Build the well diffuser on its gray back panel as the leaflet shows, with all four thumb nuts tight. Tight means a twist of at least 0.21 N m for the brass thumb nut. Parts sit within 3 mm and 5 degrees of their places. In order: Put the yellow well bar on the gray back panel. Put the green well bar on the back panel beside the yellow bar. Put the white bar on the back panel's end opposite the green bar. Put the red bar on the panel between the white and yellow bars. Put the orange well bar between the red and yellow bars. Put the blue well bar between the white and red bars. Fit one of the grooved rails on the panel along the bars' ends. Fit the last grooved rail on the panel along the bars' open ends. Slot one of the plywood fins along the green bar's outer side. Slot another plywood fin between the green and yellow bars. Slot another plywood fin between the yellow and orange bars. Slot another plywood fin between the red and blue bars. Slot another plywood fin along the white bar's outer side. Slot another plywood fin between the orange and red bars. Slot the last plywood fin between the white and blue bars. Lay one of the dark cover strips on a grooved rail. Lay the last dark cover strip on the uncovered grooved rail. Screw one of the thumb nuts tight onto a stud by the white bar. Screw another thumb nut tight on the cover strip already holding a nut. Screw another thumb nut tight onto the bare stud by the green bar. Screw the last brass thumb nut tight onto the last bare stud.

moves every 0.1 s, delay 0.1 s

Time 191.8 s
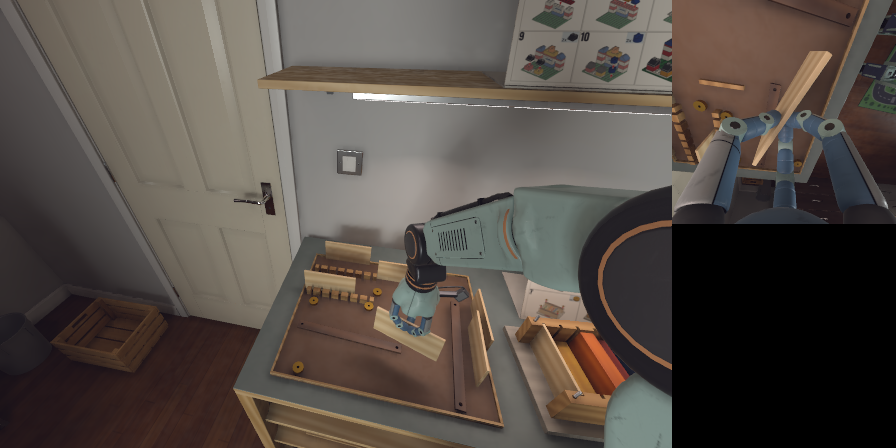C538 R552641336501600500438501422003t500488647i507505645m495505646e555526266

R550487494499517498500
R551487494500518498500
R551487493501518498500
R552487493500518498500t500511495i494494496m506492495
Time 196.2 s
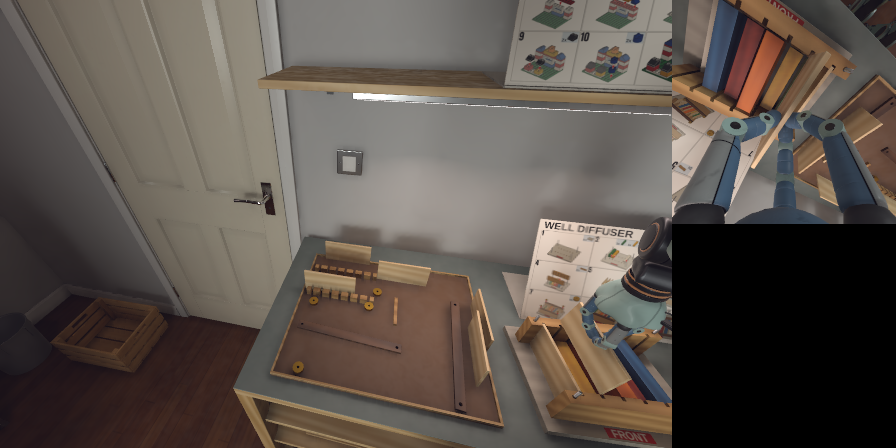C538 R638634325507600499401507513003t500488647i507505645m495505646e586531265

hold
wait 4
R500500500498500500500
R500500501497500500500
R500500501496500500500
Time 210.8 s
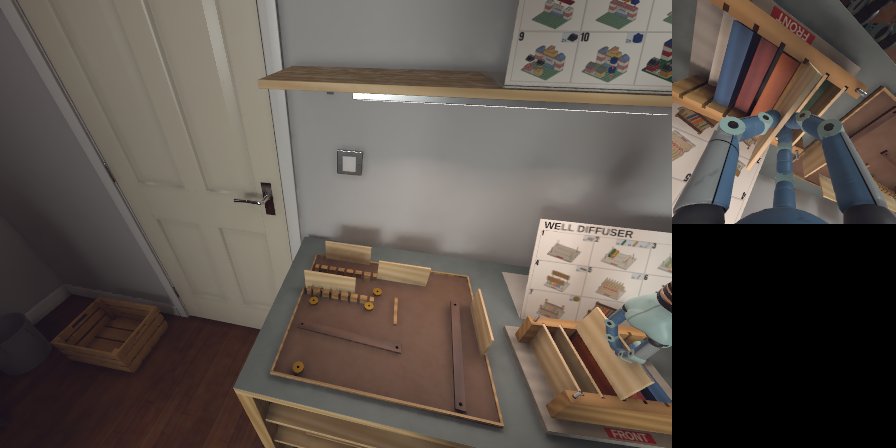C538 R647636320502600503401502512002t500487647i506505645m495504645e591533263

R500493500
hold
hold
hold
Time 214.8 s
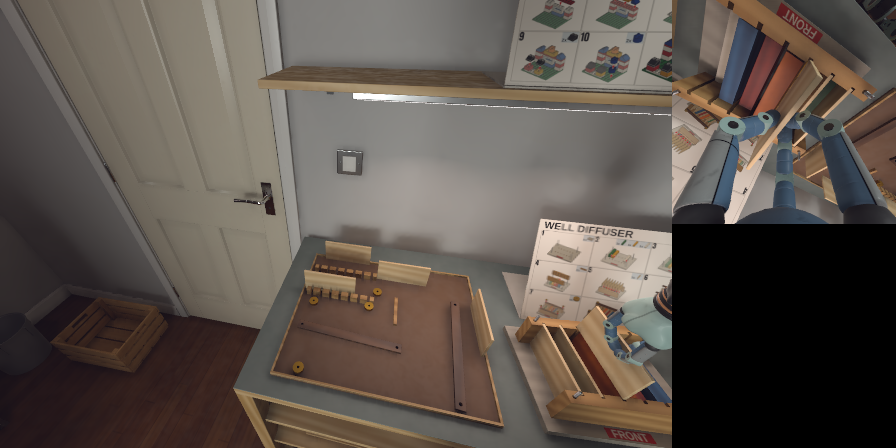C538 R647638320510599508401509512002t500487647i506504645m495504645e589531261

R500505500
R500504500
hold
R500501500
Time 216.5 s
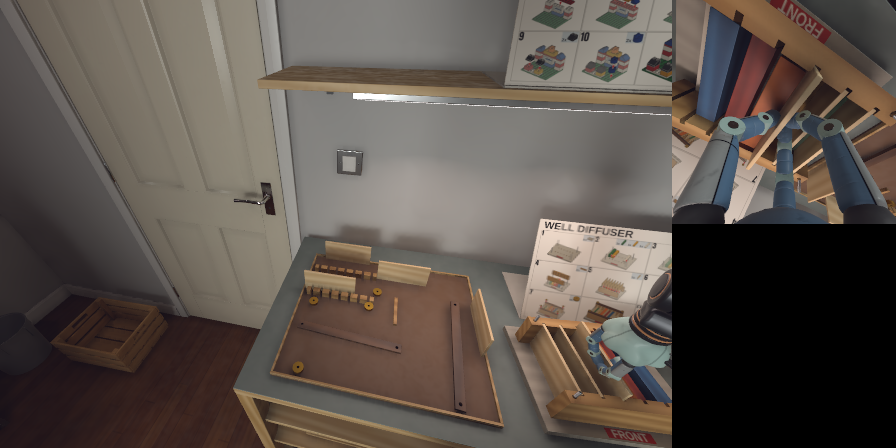C538 R647653320510599508401509512002t500487647i506504645m495504645e593536266

hold
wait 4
Rt500505498i496497498m505497497
Rt500501500i499500500m501500500
Rt500498500i502501500m498501500
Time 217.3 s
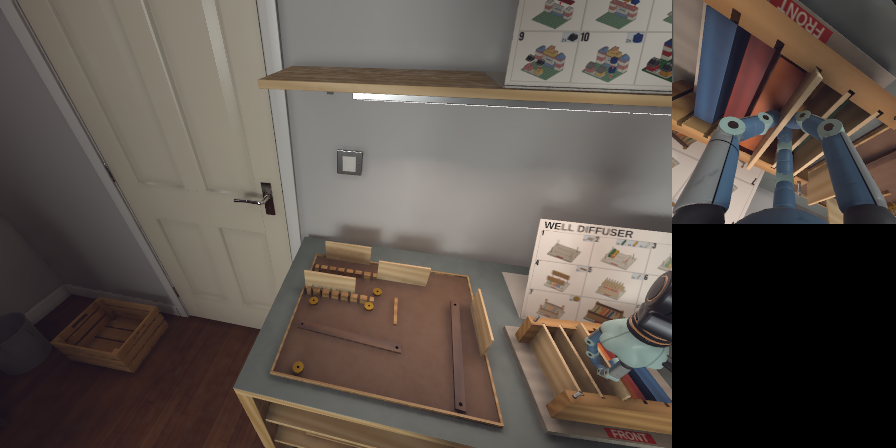C538 R647654320510599508401509512004t500487647i507505645m495505646e594537267

Rt500495500i504502500m496502500
Rt500494500i505502500m493503500
Rt500494500i506502501m491503500
Rt500495500i505502501m493502501
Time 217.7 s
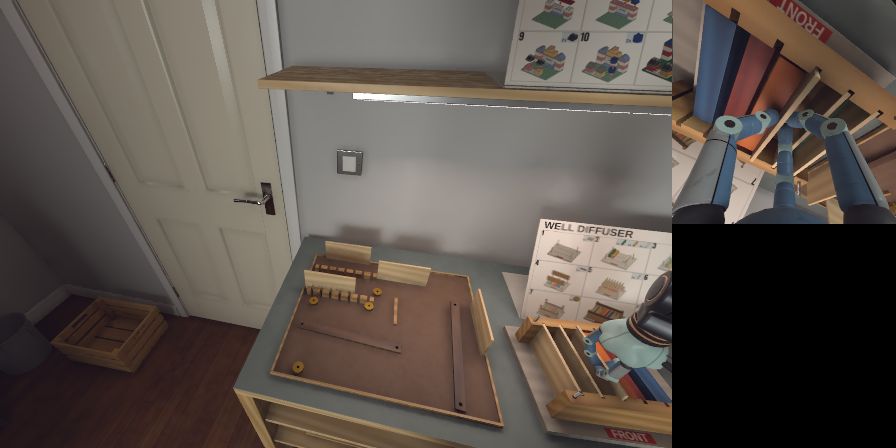C538 R647654320510599508401509512012t500483646i511507645m490507646e594537267

hold
R500498500t500497501
R500495500t500500501
R500491500t500503500
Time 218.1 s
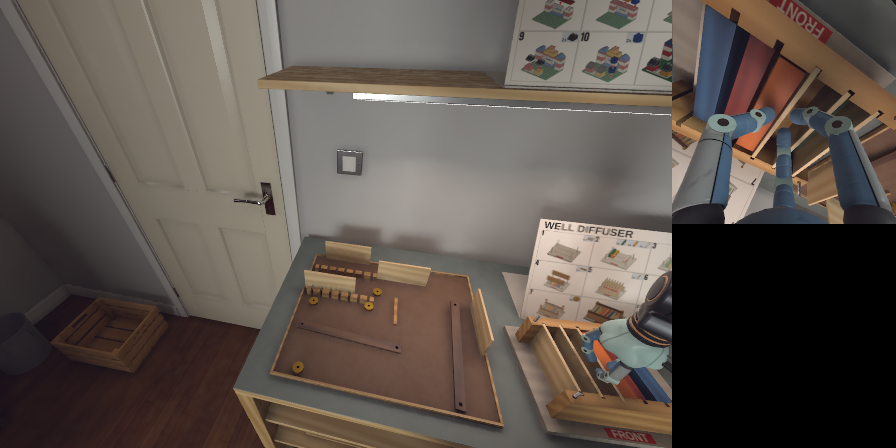C538 R647653320510599508401509512021t500478647i515509646m485508647e593536266

R500488500
R498485501500500501500
R494482504
R486484511499501501500
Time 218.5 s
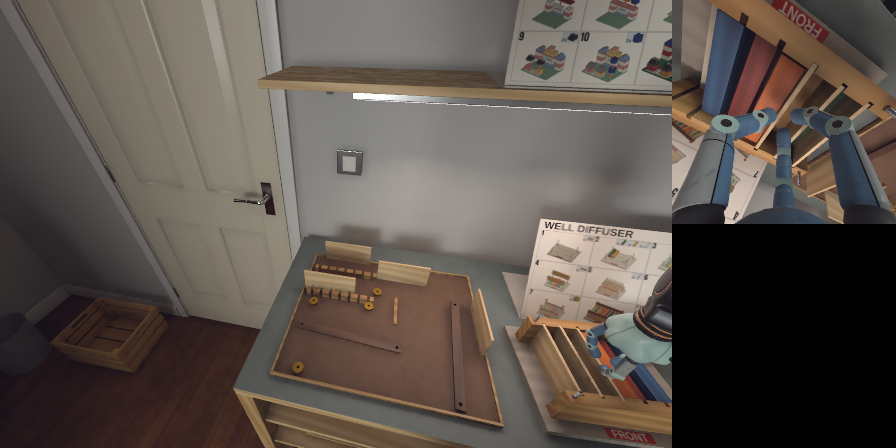C538 R646646321509599508401508512019t500482646i515509646m485508647e591534264

R475490520499502502500
R468495528499502502500
R464498531498502502500
R462500531498502503500
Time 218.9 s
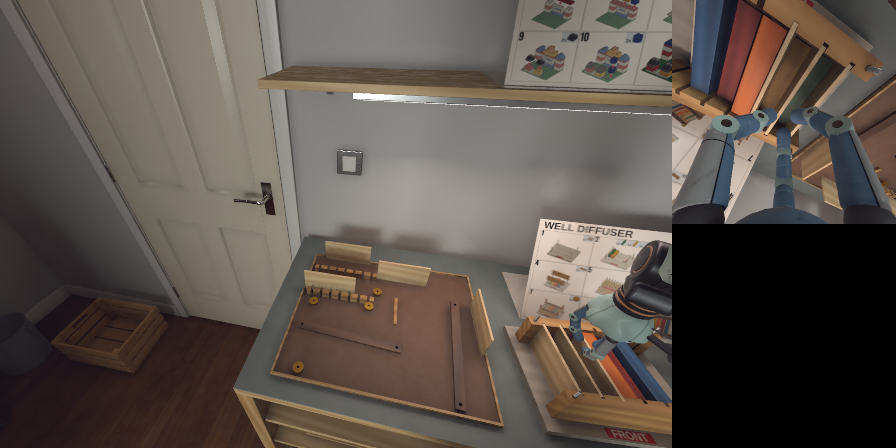C538 R635643330507600506401506514019t500482646i515509646m485508647e585534268

R463500530499502503500
R462501531499502503500
R462502531498502503500
R464503529498503503500
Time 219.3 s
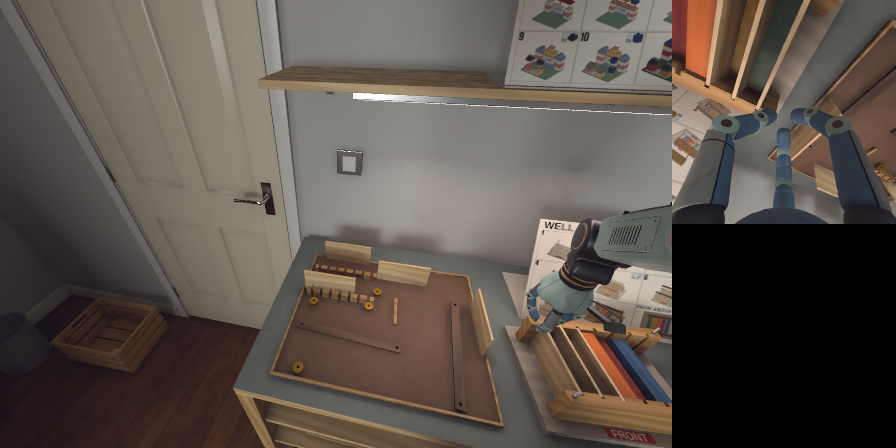C538 R618643343504600503402503517019t500482646i515509646m485508647e580537276

R467504526499502503500
R473505522499502502500
R479506518
R485508513500501502500
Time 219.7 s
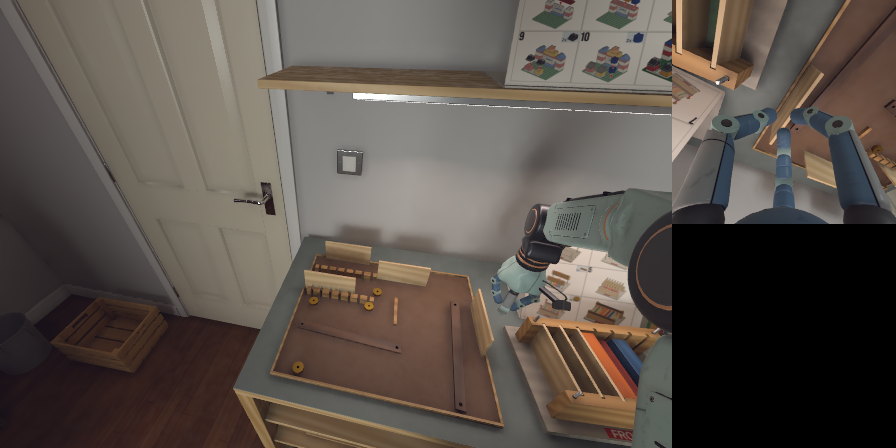C538 R603646355501600500402501521019t500482646i515509646m485508647e577542283

R492508507
R497506502
hold
hold
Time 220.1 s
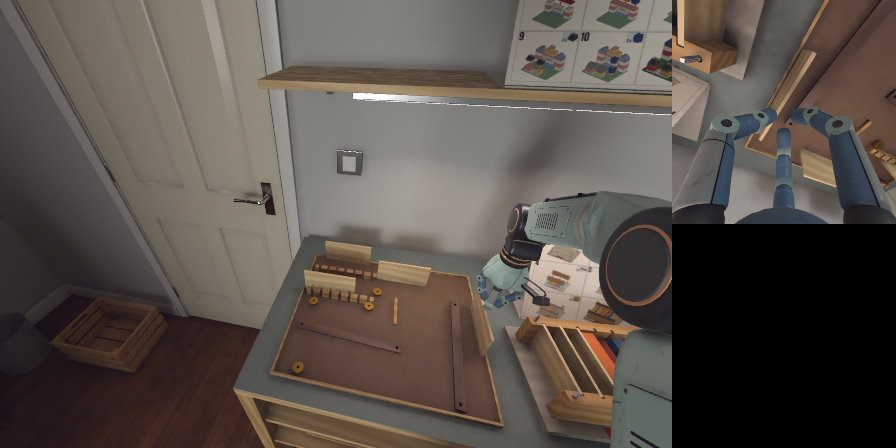C538 R601648357499600500402499521019t500482646i515509646m485508647e576544284

hold
hold
hold
R500507501
R500515501
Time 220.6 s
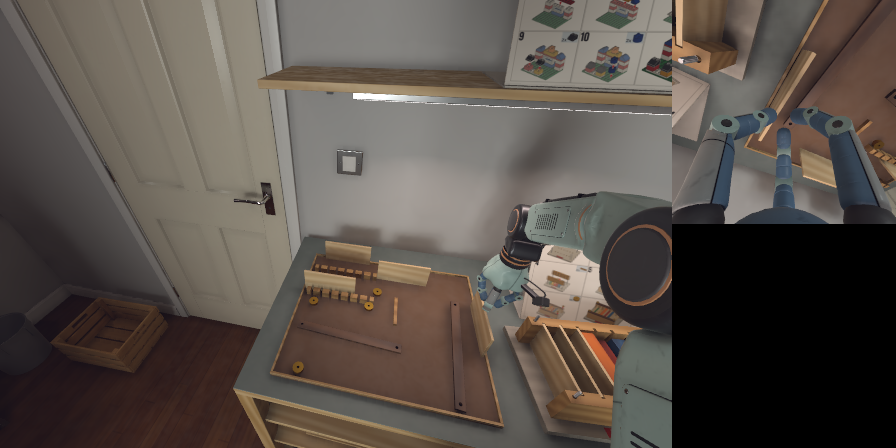C538 R601649357499600500402499521019t500482646i515509646m485508647e577544285

R500519501500500499500
R500519501
R500516501
R500511500
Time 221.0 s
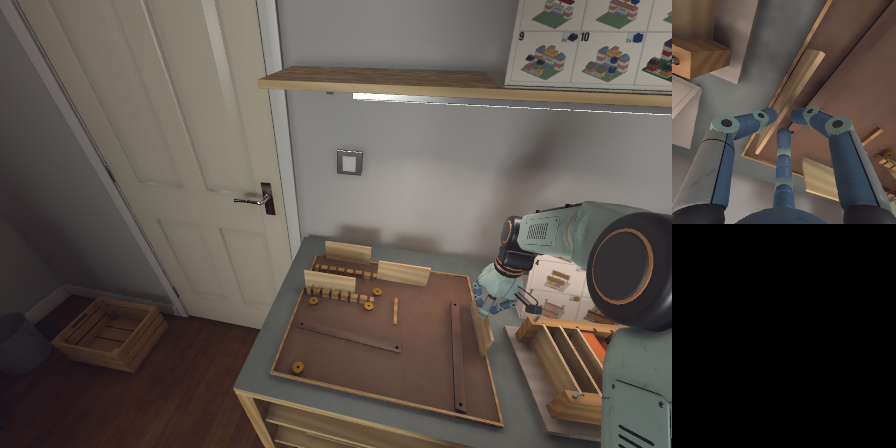C538 R601657357500600500402500521019t500482646i515509646m485508647e577548288

R500508500
R500506500
hold
R500501500
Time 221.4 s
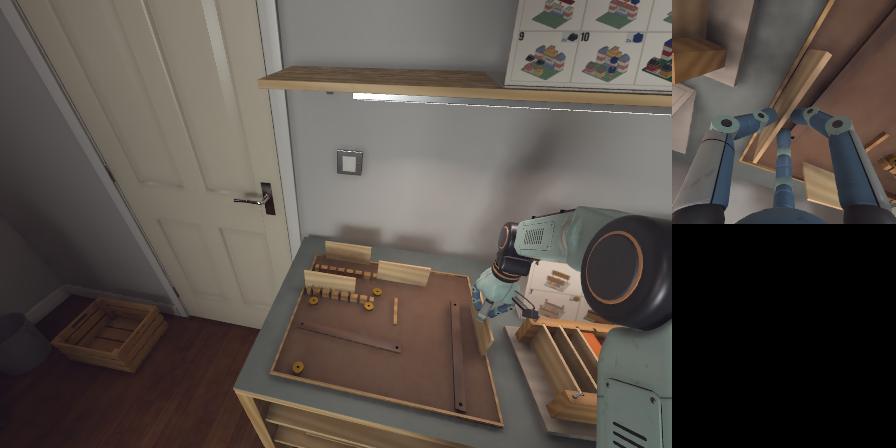C538 R601660357500600500402500521019t500482646i515509646m485508647e577549288

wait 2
Rt500504500i496498500m504498500
hold
Rt500504500i496498500m505498500
Rt500504500i496497500m505497500
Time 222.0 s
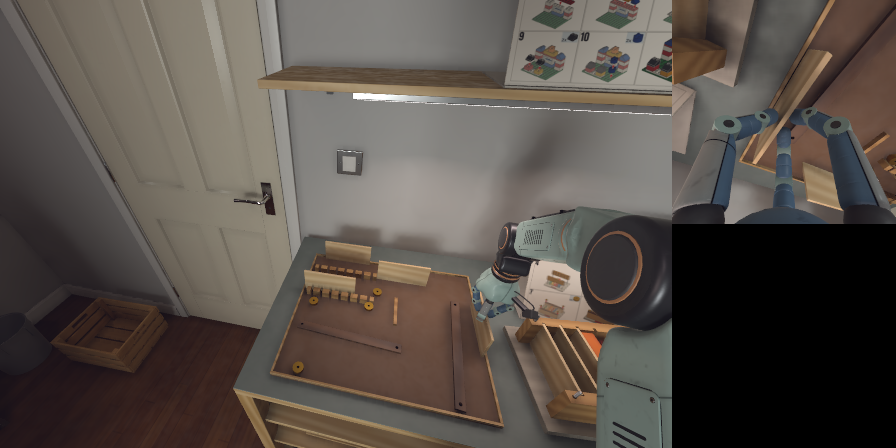C538 R601660357500600500402500521012t500485646i511507646m488507647e577549289

Rt500504500i496497500m505497500
Rt500499500i496497500m505497500
Rt500499500i501500500m506496500
Rt500503499i498498499m503498498
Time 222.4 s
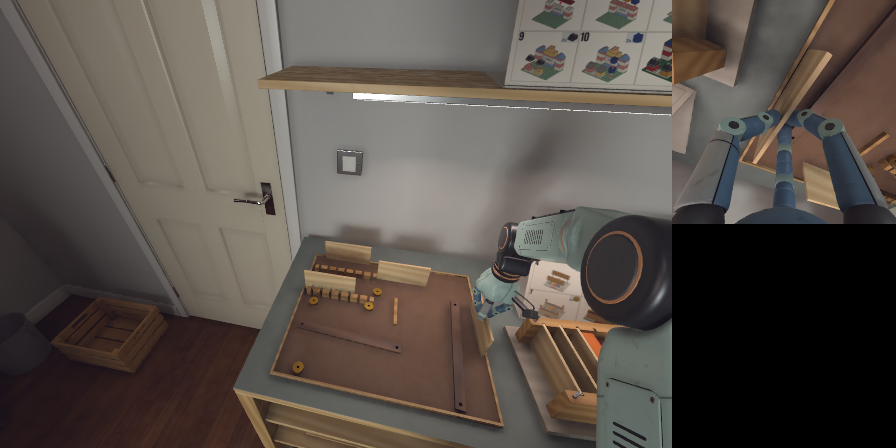C538 R601660357500600500402500521007t500486647i509505647m492505648e577549289

Rt500507497i494496496m506496495
Rt500511496i490494494m509494493
Rt500511495i489493493m510493493
R500496500m509493494
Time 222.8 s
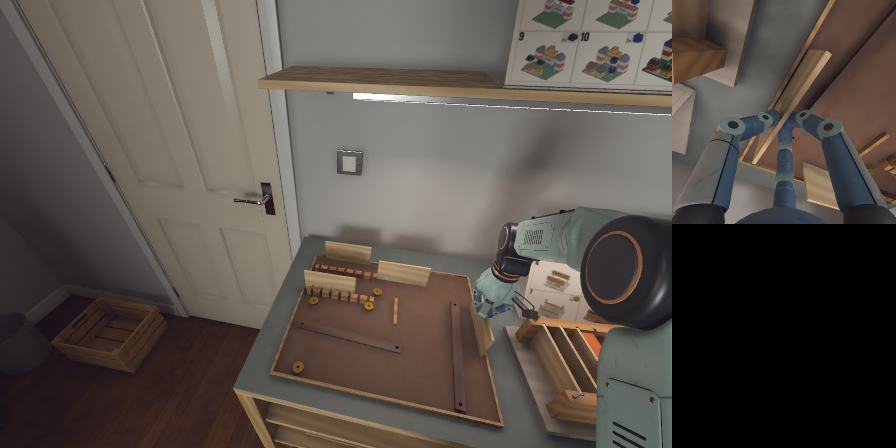C538 R601660357500600500402500521003t500487647i507505646m495505646e577549289

R500491500
R500485500
R500480500
R500473500
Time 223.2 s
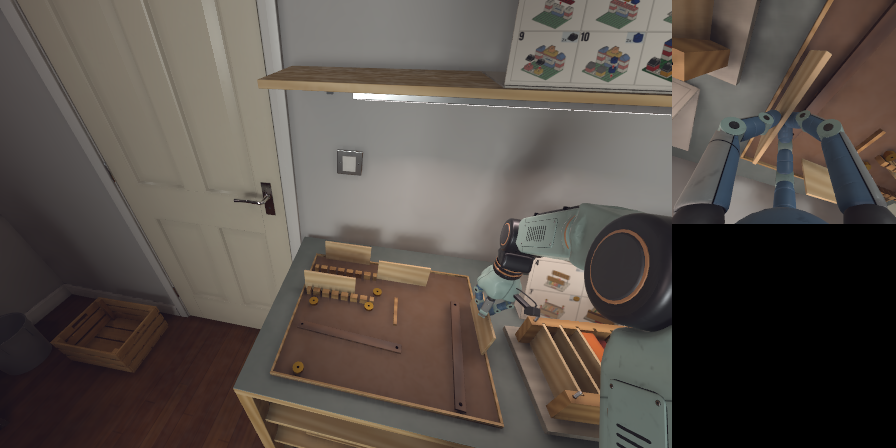C538 R601655357500600500402500521003t500487647i507505646m495505646e577546286

R501465499
R503458498
R508455495
R521460488499499500500
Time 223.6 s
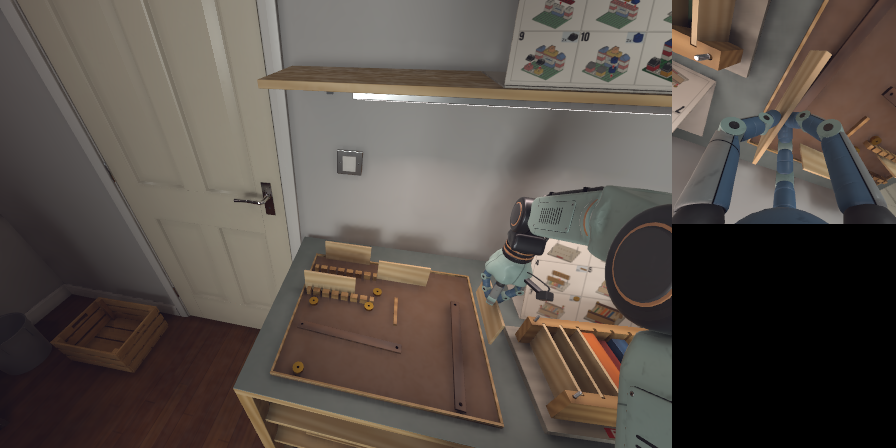C538 R602639356500600500402500521003t500487647i507505646m495505646e576539280

R534470481499499499500
R541481478499499499500
R545489476500498499500
R545496475500498499500
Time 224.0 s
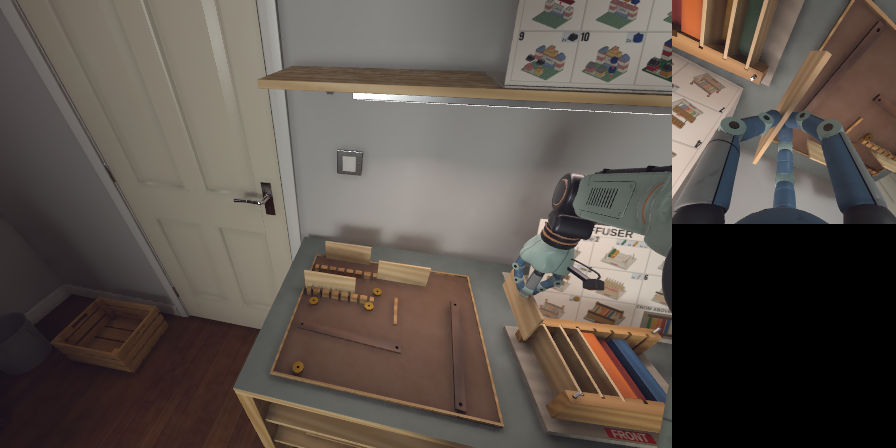C538 R620627347501600500402501519003t500487647i507505646m495505646e581536274

R546498475499499498500m508492494
R546499475499499498500
R545500475499498498500
R545501475i491494495m507493495
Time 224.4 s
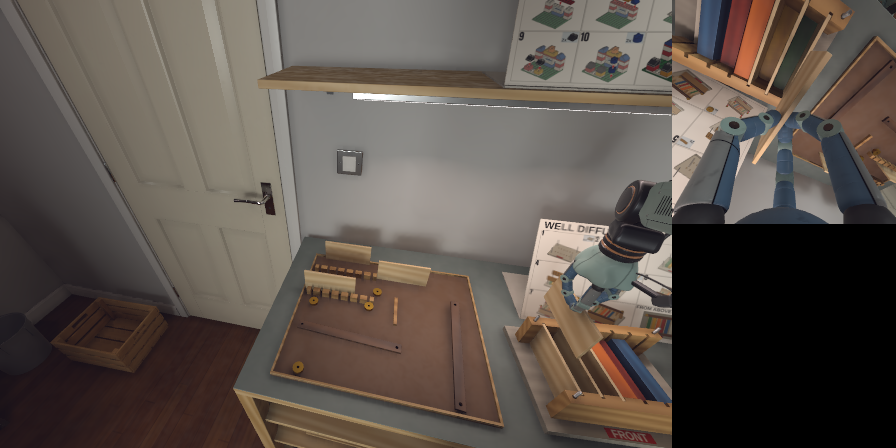C538 R638626337503600499402503517003t500487647i507505646m494505646e589536270

R545503475500498498500
R543503476i491494494m509493493
R539504479499499499500
R532506482499499499500
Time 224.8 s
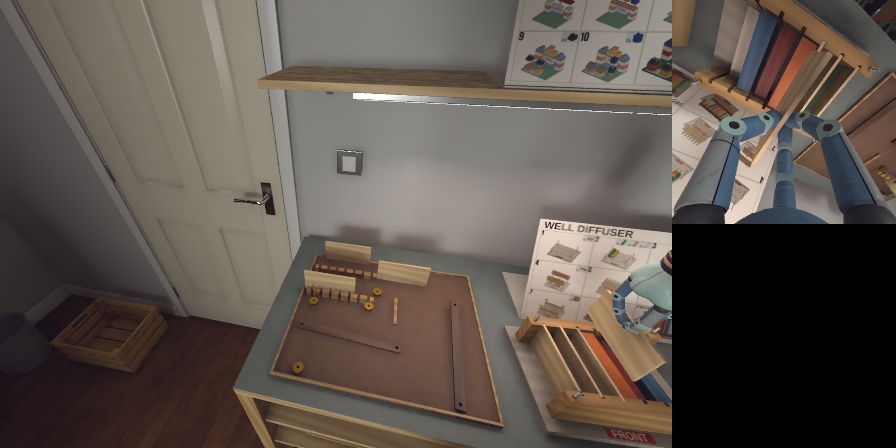C538 R657627326504600499401504515003t500487647i506505646m494505646e597539267

R525507487500499498500
R515507492
R507507496
R503504499
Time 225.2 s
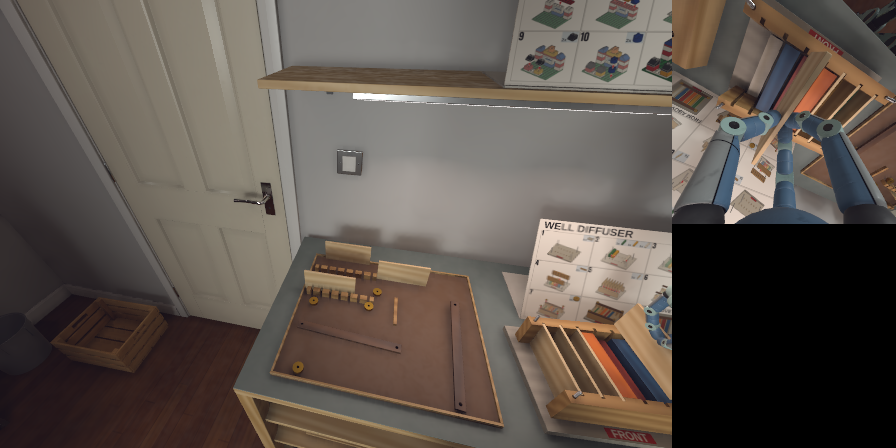C538 R667631321506600499401506514003t500487647i506505645m494505645e601541267

hold
R500500500
hold
hold
R500505500
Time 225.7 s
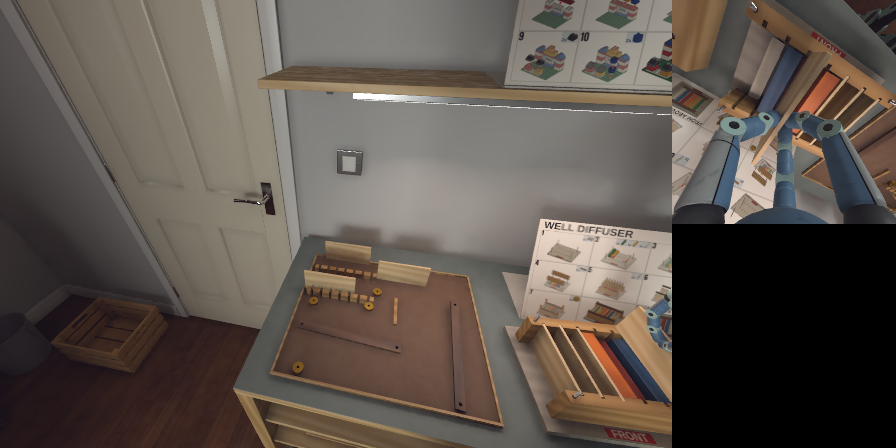C538 R667631321506600499401506514003t500487647i506505645m494505645e601542267

R500510500500499500500
R500510500
R500507500
R500506500
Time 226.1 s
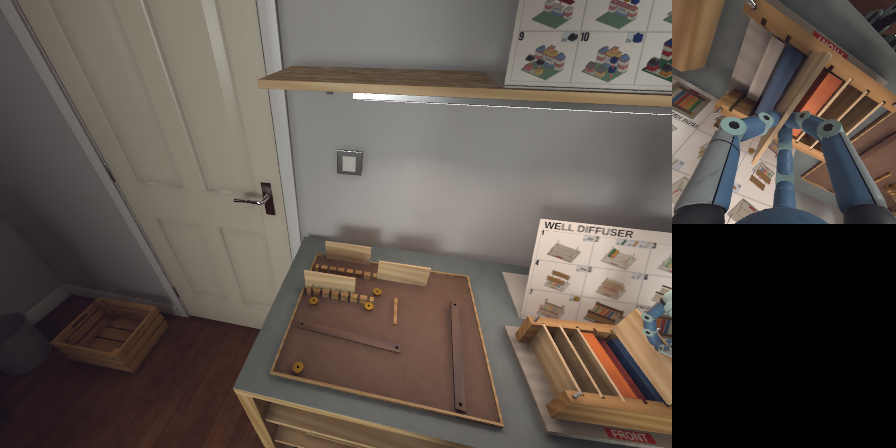C538 R667635321506600499401506513003t500487647i506505645m494505645e602543267

R500506500
R500505500
R500504500
hold
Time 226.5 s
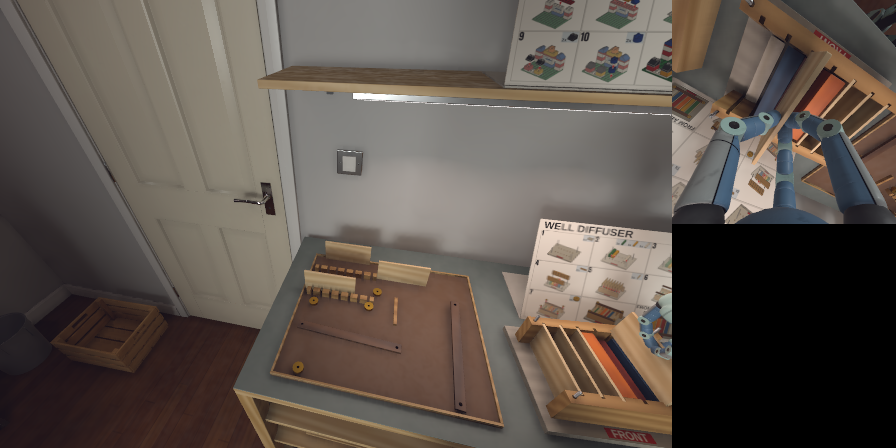C538 R667637321506600499401506513003t500487647i506505645m494505645e603543268

R500501500
hold
hold
hold
R500506500
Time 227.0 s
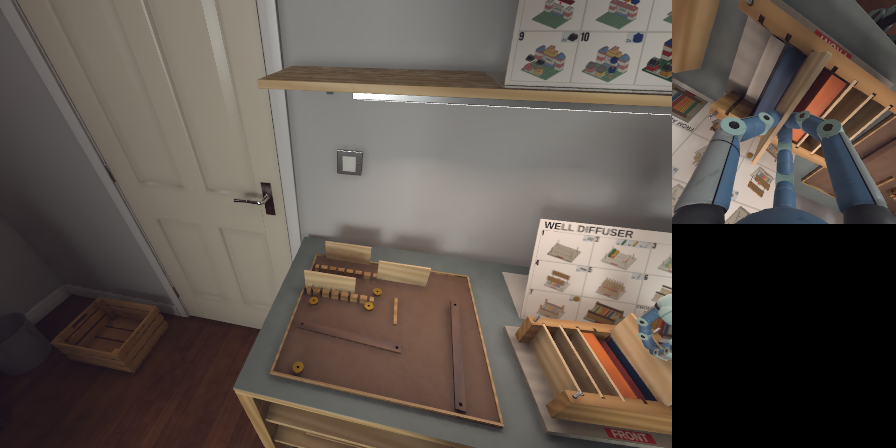C538 R667638321506600499401506513003t500487647i506505645m494505645e603543268

R500514500
R500521500
R500526500
R500527500
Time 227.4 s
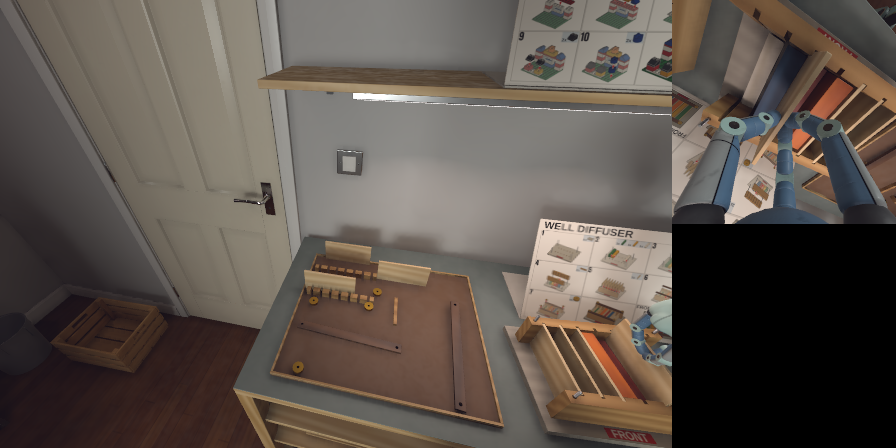C538 R667647321506600499401506513003t500487647i506505645m494505645e605546270

R500524500
R500517501500500499500
R499512500
R499508500
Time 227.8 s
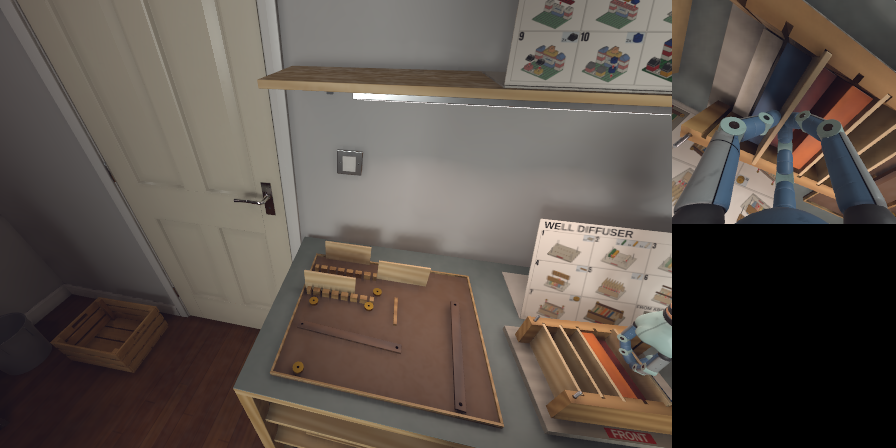C538 R667655321507600499401507513003t500487647i506505645m494505645e606549272

R500506500
R500503500
R500501500
hold
hold
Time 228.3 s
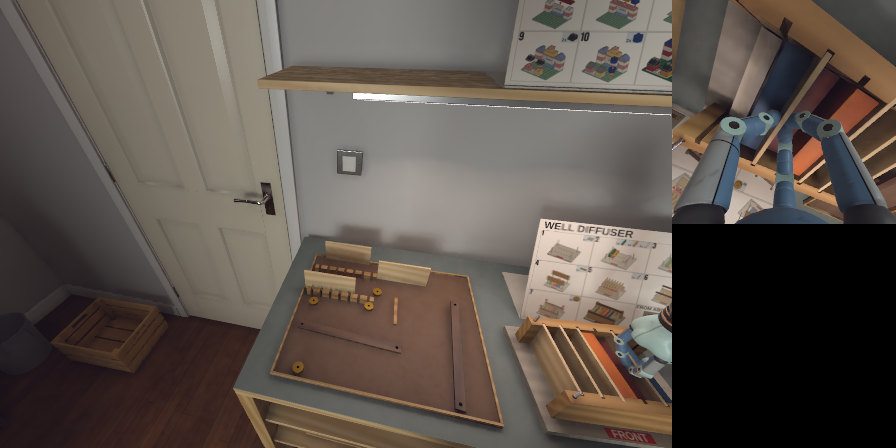C538 R667657321507600499401507513003t500487647i507505646m494505646e607550272

hold
Rt500505498i495497498m505497498
Rt500499500i499500500m501500500
Rt500498500i502501500m498501500
Rt500496500i504502500m496502500
Rt500495500i506503500m493503500
Ri506503500m493503500
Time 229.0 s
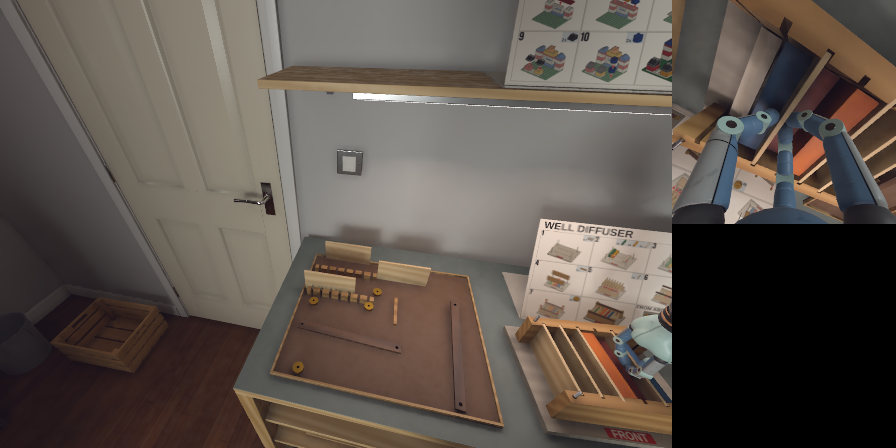C538 R667657321507600499401507513011t500483647i510507646m491507646e607550272

Rt500499500i505502501
Rm497501501
R500498500m498500501
R500494500i501500500
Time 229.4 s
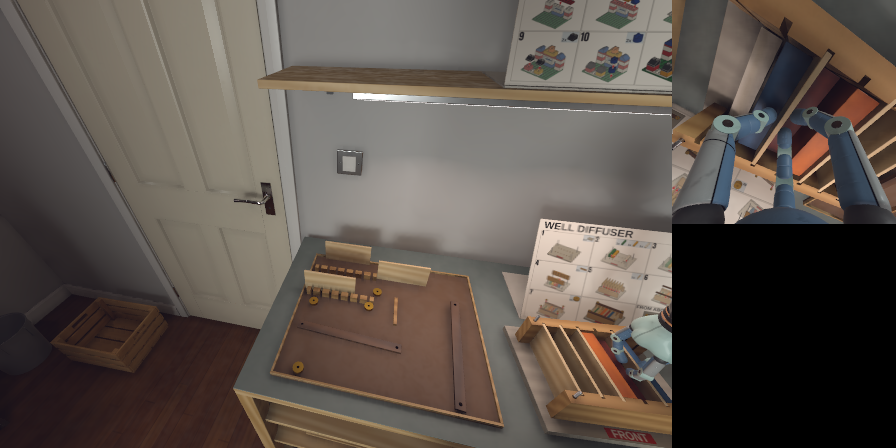C538 R667656321507600499401507513019t500482647i514509647m485509647e607550272

R500490500
R500487500i501500500
R499483500
R496478501500499501500
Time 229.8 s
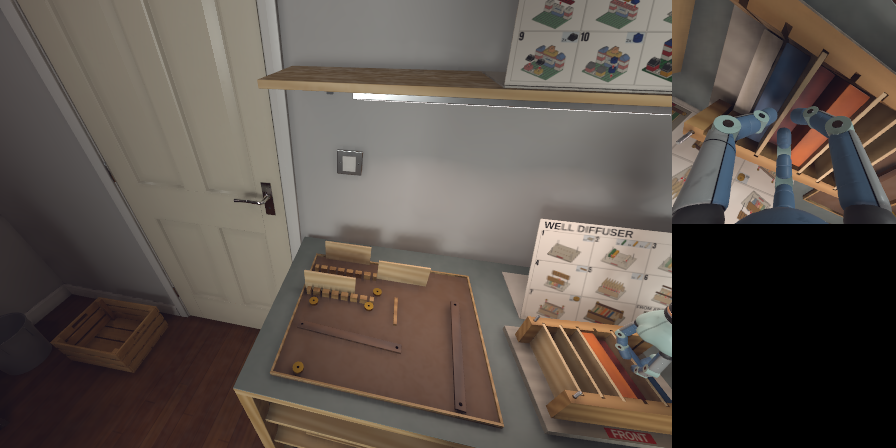C538 R667649321507600499401507513019t500482647i515509647m485509647e605547271

R486479506500496501500
R470487513499493501500
R457493517499490502500
R452496520500488502500
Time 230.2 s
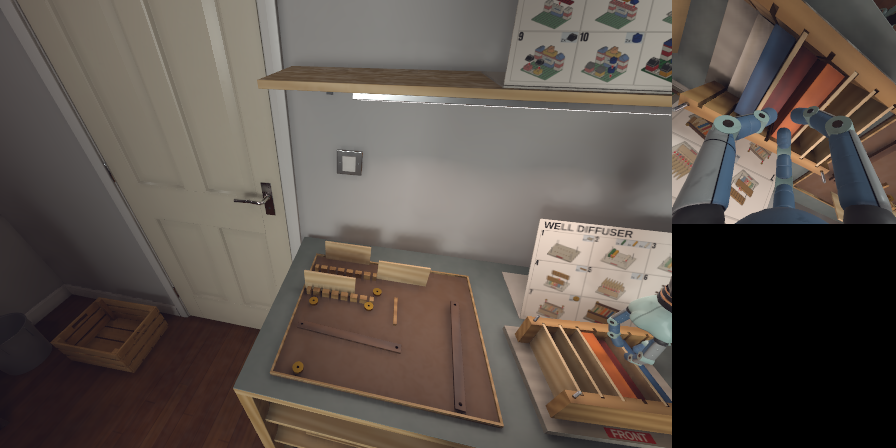C538 R652644327505600499400505500019t500482647i515509647m485509647e598542270

R451498521500487502500
R452500520500488502500
R451500520500488503500
R450500520500487503500
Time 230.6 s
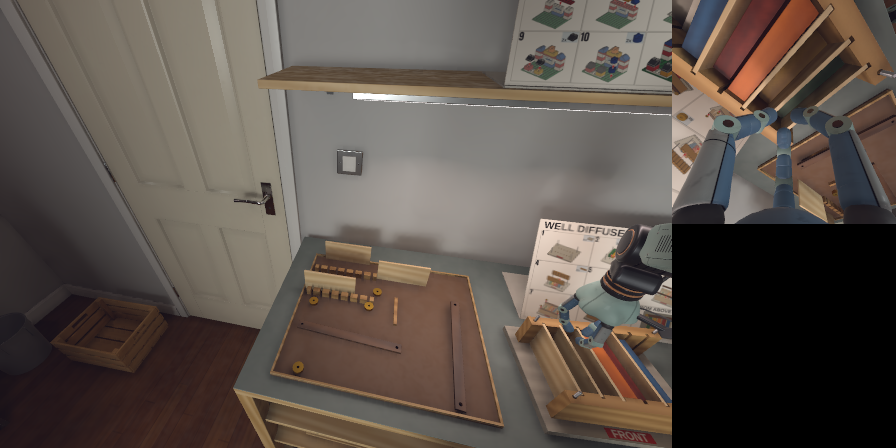C538 R633644335503600500401503483019t500482647i515509647m485509647e588538273

R451501519500488502500
R451500520500488502500
R452500521500488502500
R452500521501487503500
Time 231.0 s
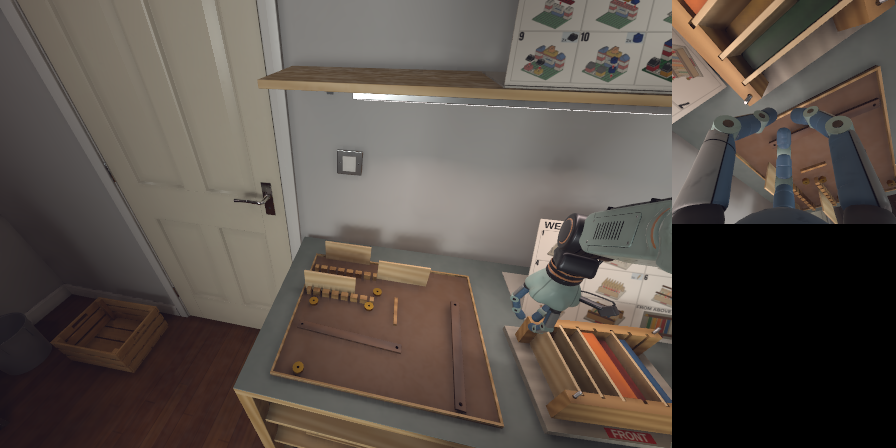C538 R608644345500600500407500463019t500482647i515509647m485509647e579537276

R450500520501487503500
R451500520501488502500
R450500521501488502500
R450501520501488503500
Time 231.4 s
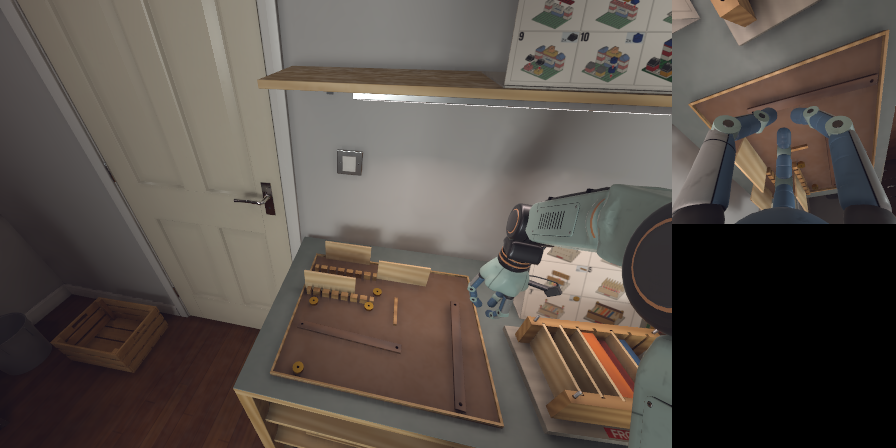C538 R589644353498600501415498448019t500482647i515509647m485509647e571538280

R452501519501488503500
R452500520501487502500
R451500521501487502500
R451500521501488502500
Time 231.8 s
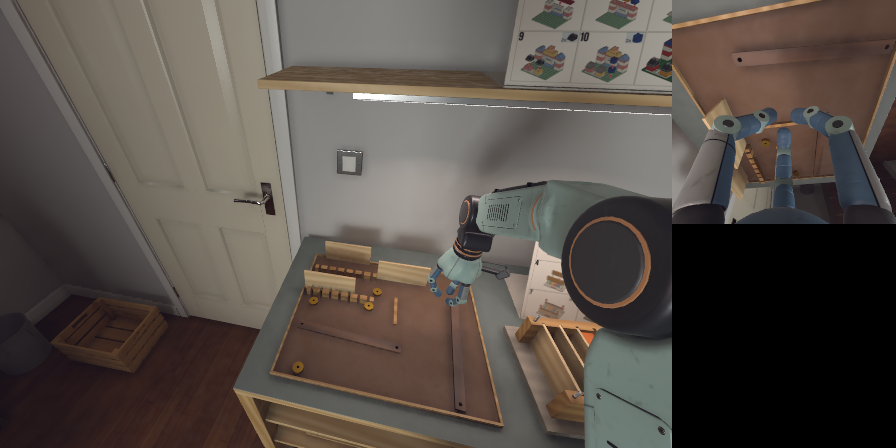C538 R564644363494600501428496430019t500482647i515509647m485509647e563541284

R451501520501488502500
R452500520502488502500
R451500520502488502500
R451500520502488502500
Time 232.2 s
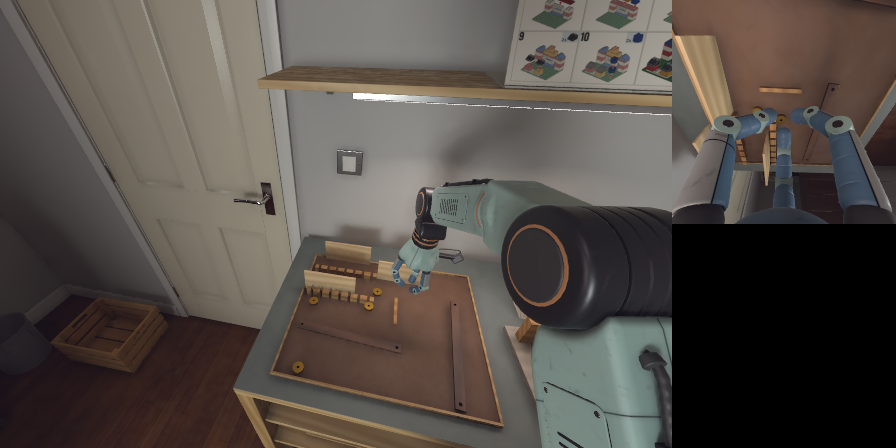C538 R545644371492600501441496420019t500482647i515509647m485509647e554546290

R450501520502488503500
R451501520502488503500
R451501520502487502500
R450501520502487502500
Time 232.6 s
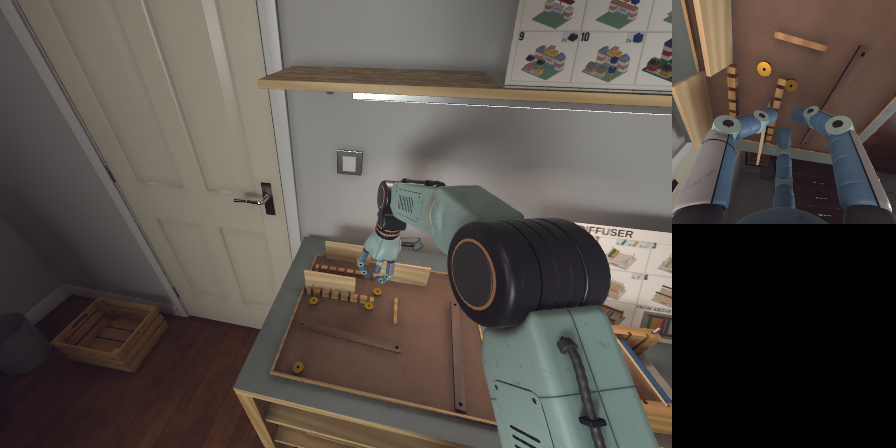C538 R523644379489599502457497410019t500482647i515509647m485509647e544555296

R452502520502488502500
R455503519502489502500
R462505516502491502500
R469507513502493501500
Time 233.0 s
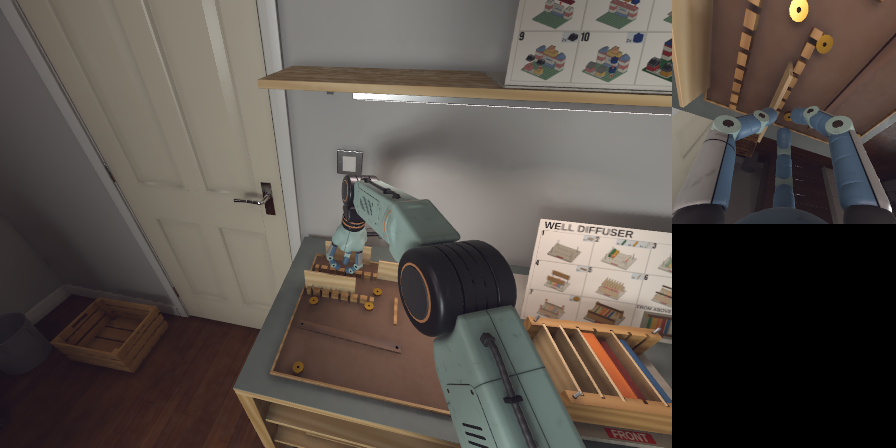C538 R502646388486599502474498403019t500482647i515509647m485509647e535570303

R478507509501495501500
R488508505501497501500
R495507502
hold
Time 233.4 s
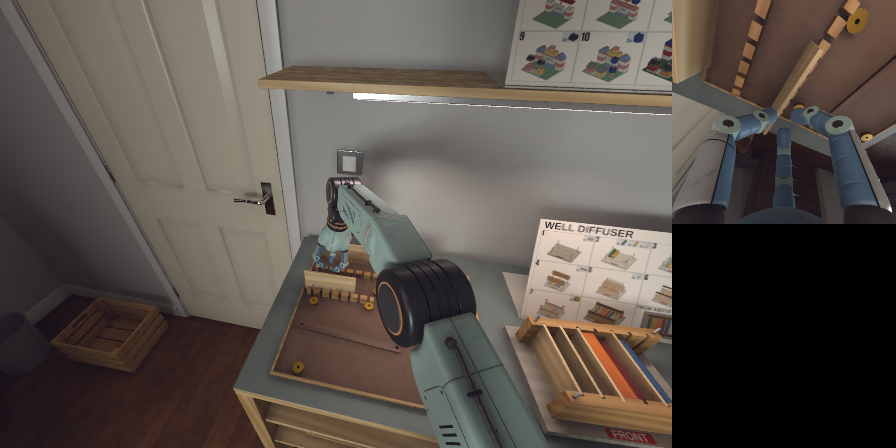C538 R497649390485599502478499402019t500482647i515509647m485509647e531579305

hold
hold
hold
hold
R500507499500499500500
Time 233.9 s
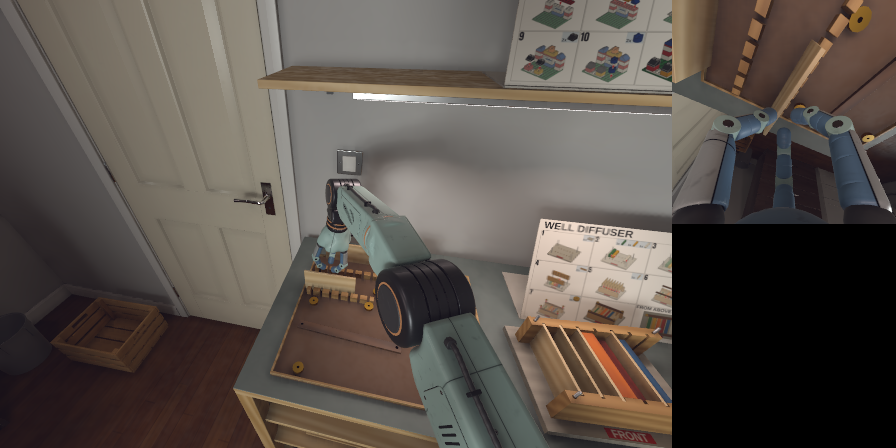C538 R497649390485599503478499402019t500482647i515509647m485509647e531579305

R500514498500499499500
R500519498
R499519498
R500516499
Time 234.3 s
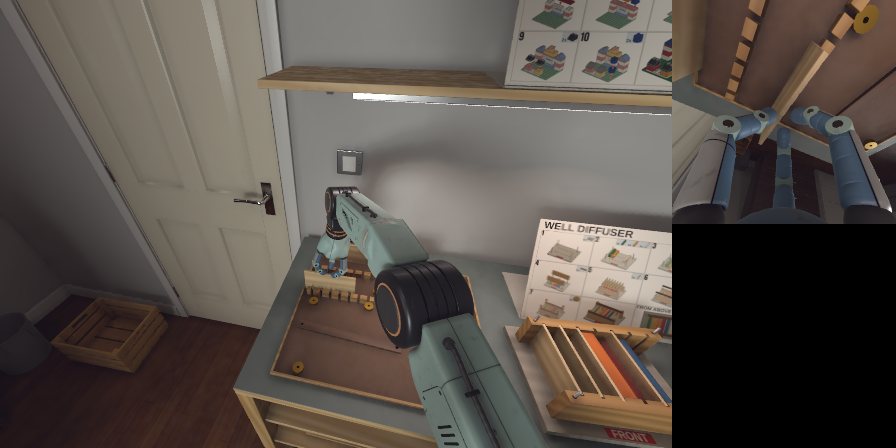C538 R497657389486599502479499402019t500482647i515509647m485509647e531580305

R500511500
R500509500
R500507500
hold
